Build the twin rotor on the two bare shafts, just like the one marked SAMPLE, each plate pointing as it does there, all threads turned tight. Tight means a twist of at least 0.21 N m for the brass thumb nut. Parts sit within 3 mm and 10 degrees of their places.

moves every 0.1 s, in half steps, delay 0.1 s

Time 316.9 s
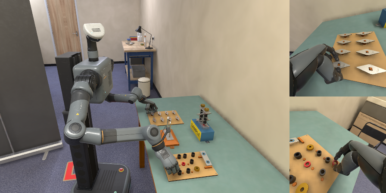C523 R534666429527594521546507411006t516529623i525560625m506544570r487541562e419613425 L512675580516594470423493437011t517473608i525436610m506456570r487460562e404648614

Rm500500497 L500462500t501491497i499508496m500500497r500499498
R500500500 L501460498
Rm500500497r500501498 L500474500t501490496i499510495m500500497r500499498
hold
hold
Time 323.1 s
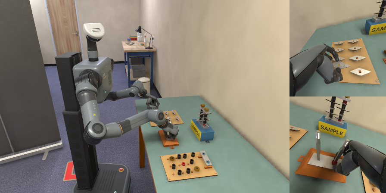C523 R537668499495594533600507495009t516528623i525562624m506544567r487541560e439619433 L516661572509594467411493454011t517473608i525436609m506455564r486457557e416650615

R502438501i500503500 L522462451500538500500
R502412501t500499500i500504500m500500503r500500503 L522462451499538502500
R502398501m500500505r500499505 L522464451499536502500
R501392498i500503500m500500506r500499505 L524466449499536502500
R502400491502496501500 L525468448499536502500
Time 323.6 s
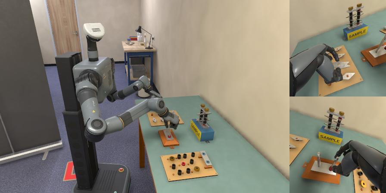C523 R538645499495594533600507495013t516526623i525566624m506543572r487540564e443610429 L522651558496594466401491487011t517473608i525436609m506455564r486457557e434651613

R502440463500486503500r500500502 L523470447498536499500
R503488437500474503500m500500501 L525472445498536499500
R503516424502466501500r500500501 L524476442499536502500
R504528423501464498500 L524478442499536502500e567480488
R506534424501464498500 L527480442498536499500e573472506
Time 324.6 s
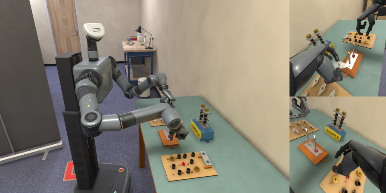C523 R540651463477594525586507551013t516526623i525567624m506543574r487540566e442602425 L535640527473593477417490554011t517473608i525436609m506455564r486457557e471638605

R502534429502462501500 L527496439498536499500e563450487
R502534429500462500500 L527498445500534500500e556452476
R502538432500464500500 L522500451499528502500e543462470
R501542436500464500500 L515500460497522500500e532468480
R500542453500470500500 L509498479498512499500e518480494
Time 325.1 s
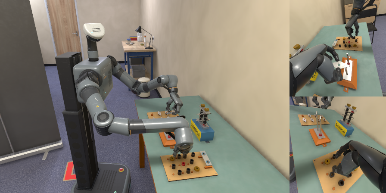C523 R541662443470594517563507578013t516526623i525567624m506543574r487540566e456604433 L541640513467593485437489577011t517473608i525436609m506455564r486457557e485626599

R500538474499476502500 L504498495e506492499
R499524492497486500500
hold
hold
hold
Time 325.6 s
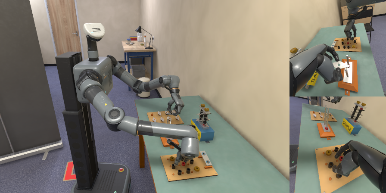C523 R541667440468594512553507584013t516526623i525567624m506543574r487540566e463604438 L542640512467593485437490577011t517473608i525436609m506455564r486457557e485625599

R493516502t500497500i500502500 L486508501501502498500
R486532504 L473516504
R485536506 L472518503501502498500
R488530505 L480516499
R493516502 L490516500500502500500
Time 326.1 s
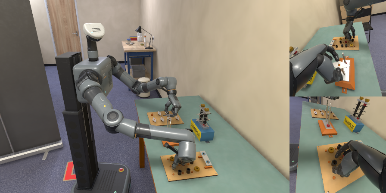C523 R538674441468594512554507584017t516523623i526569624m506543574r487540566e461607438 L536643513468594487438490578011t517473608i525436609m506455564r486457557e482629601

R497506500 L497516500t502489495i499510496m500500499
L502510501
hold
R500498500
hold
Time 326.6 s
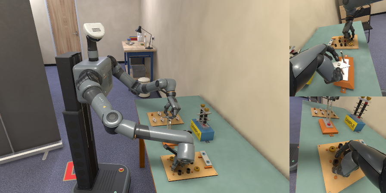C523 R538675441468594512554507584017t516523623i526569624m506543574r487540566e461608438 L536646513468594487439490579011t517473608i525436610m506455563r486457557e482629601

Rt501503500i500499500 L500502500
R499502502t501505500i500497500 L500512500
L498522499
Rt500504500i500497500 L498528499
R500500500t500503500i500497500 L500530500
Rt500503500i500497500 L500538500
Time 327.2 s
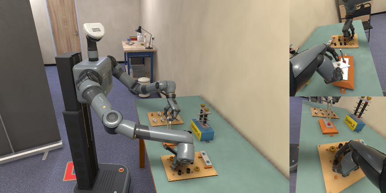C523 R538675441468594512554507584010t517528623i525566624m506543574r487540566e461608438 L536651513468594487439490579011t517473608i525436610m506455563r486457557e480631602

Rt500503500i500497500 L500548500
Rt500503500i500497500 L500560500
R500498500t500501500i500497500 L500566500
R500484500t500503499i500497499 L500566500
R500468500t501507498i500493498m500500497r500500497 L500558500
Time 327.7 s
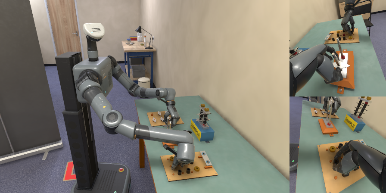C523 R538674441468594512554507584007t517530624i525563625m506543574r487540566e460607437 L536666513467594487439490579011t517473608i525436610m506455563r486457557e476634602

R500454500t501508498 L500542500
R500450500t501508498i499493498m500500497r500500497 L498526499e501500508
R500466500t501508498i499493498m500500497r500500497 Le505496509
Ri499492498m500500497r500500497 L500502500
Rm500500497r500500497
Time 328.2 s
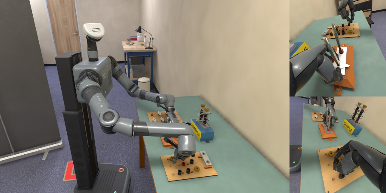C523 R538664441468594512554507584004t516532623i525562624m506544570r487540562e458605434 L536674513468594487439490579011t517473608i525436610m506455563r486457557e476635603

hold
Rm500500497r500501497 Lt502492497i499508496
L500500500t501497499i500503499
R502496504 L500498500t500501500i500499500
R502478523500492500500t502507499i499494498m500501498r500501498 Lt500502500
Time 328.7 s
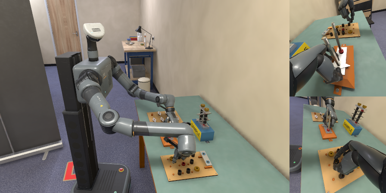C523 R538664442468594512554507584004t516532623i525562625m506544566r487541558e458605434 L536674513468594487439490579011t517473608i525436610m506455563r486457557e476635603

R501456545500484500500e504484493 L500494500t500503500i500497500
R502438567500478500500 L500470500t500503500i501495500m500500501r500500501
R502426577502474501500m500501499r500501500 L500440500t500501500i500496499m500501505r500501505
R502424582502472501500i499493498 L499416502i500498499m500502507
R502428585502472501500t502508498i499492498 L500402503i500500499m500502507r500501505
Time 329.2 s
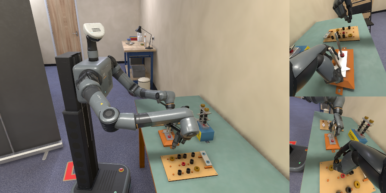C523 R538647459466594505535507594005t516532624i525562625m506545564r486543557e460601434 L536662512468594486439490579016t517476608i526431610m506456567r487458560e478633603

R501436589502472501500t502509497i499491497 L500398503m500500506r500501505
R502444595502472501500 L499400507500498500500m500499505
R502456601502472501500t503511497i499489496 L492426535500490500500r500501503
R501466605500472500500 L486454564500482500500r500501502
R502476611500472500500i499490497e545494543 L482482584500474500500
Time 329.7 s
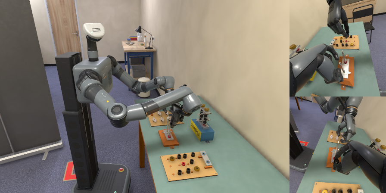C523 R538634485466594496508507599005t516532623i525561624m506545564r486543557e470599441 L535640520470594484433491574016t517476608i526432609m506456574r487460566e480630608

R502488613502472501500 L480500590500468500500
R502502611502472501500 L480510590502464501500
R501512605500474500500 L481510588502464501500
R501514589500478500500 L481510588500466500500
R500512570500482500500 L480510590500464500500
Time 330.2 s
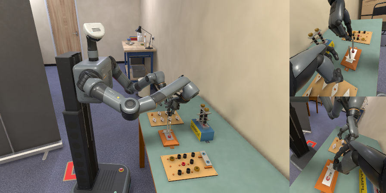C523 R538634513467593487483507598005t517533623i525562625m506545564r486543557e482600457 L530641544477594475413492548016t517476608i526432609m506456575r487460567e464638625

R499506538 L479510589502464501500
L477510587502464501500
R498500499503500500500 L477510587502464501500
L480510587501464498500
L480510590501464498500
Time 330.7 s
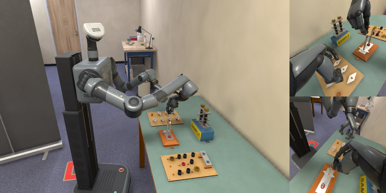C523 R537635518467594486479507597005t517533623i525562625m506545564r486543557e483600461 L524643567488594468402492516016t517476608i526432609m506456575r487460567e443641635

L480510590502464501500
R500500500 L479508589502464501500
L480508584500466500500e426510496
L483508577501470498500e432542423
L485508568501472498500e446560352
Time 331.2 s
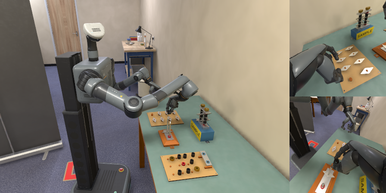C523 R537635518467594486479507597005t517533623i525562625m506545564r486543557e483600461 L519645591499594466402493484016t517476608i526432609m506456575r487460567e423645632

L486508561502474501500e467546333
L485508555502476501500e486522356
L487508544502482501500e496508398
L492506525502490501500e501502449
Le503500484
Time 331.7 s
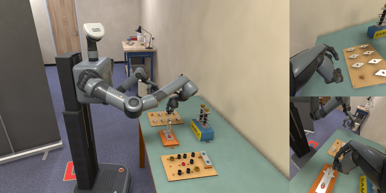C523 R537635518467594487479507597005t517533623i525562625m506545564r486543557e483600461 L516646604506594465406493466016t517476608i526432609m506456575r487460567e419652600

hold
hold
R495504488
R491510477501500498500
R492512481
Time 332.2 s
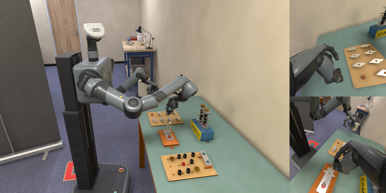C523 R536636516468594487479506597005t517533623i525562625m506545564r486543557e482601459 L516646604505594466406493466016t517476608i526432609m506456575r487460567e419652600

R496512489
R498514496
R500514500
R500508500
hold
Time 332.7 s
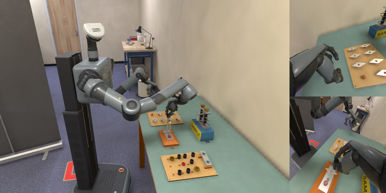C523 R536639515468594487479506598005t517533623i525562625m506545564r486543557e481602458 L516646604505594466406493466016t517476608i526432609m506456575r487460567e419652600

hold
hold
R499510502
R499522502
R500532500e497504500
R501536498
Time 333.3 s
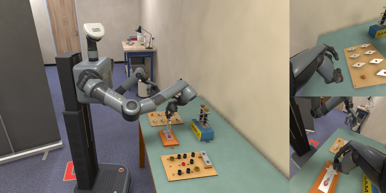C523 R536642515468594487479506598005t517533623i525562625m506545564r486543557e480603458 L516646604505594466406493466016t517476608i526432609m506456575r487460567e419652600

R500546497
R498558499
R500564500
R498564499498500499500t503509498i499488496
R498558499
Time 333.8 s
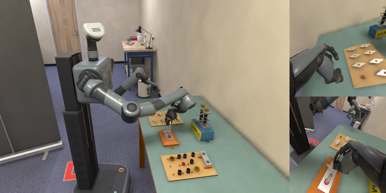C523 R536657515468594487479506598004t517533623i525562625m506545564r486543557e479608461 L516646604505594466406493466016t517476608i526432609m506456575r487460567e419651600

R498550499
R498536499
R498520499
R498508499
hold
